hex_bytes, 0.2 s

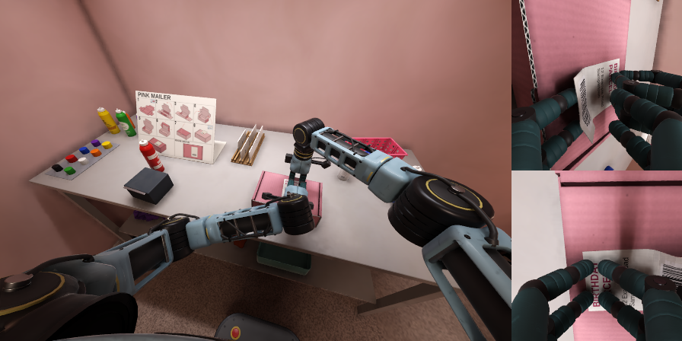R 152 484 431, 1 100 4, -28 5 -96, 3, tips 19 -10 129, 19 9 129, -19 9 129, -19 -11 130. L 129 463 351, 20 66 73, 18 -76 63, 29, tips 19 21 131, 19 -24 131, -19 -21 131, -19 21 131. Base. Head 14 45. Camera 573, 0 70 71, 100 0 0

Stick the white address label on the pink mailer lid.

800800800800800800ECC80080080080081180180080F8018007F37F37F97D67CF800800800BC4800800800800800800800800800800800800800800800800800
